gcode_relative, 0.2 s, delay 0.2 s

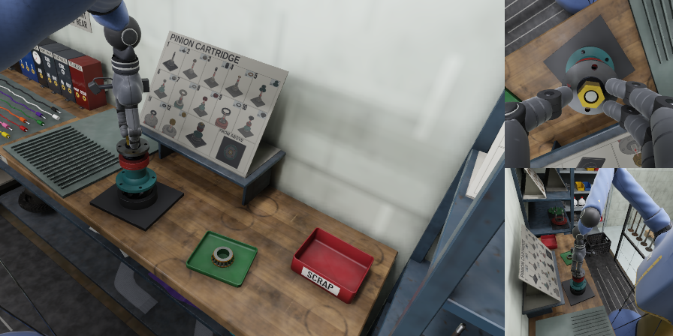R 549 128 230, -1 0 -100, -7 100 0, 38, tips 0 -31 176, 15 30 178, -15 29 178. Base. Camera 528 -716 744, 33 74 -59, 94 -33 11

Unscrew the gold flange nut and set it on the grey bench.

G91 G1 X-0.4 Y-0.4 Z0.3 A-0.2 B0.1 C-9.2 S28.3
M100 (thumb) 0.0 7.3 -0.1
M100 (index) 0.0 -8.7 -0.1
M100 (middle) 0.0 -8.3 -0.1
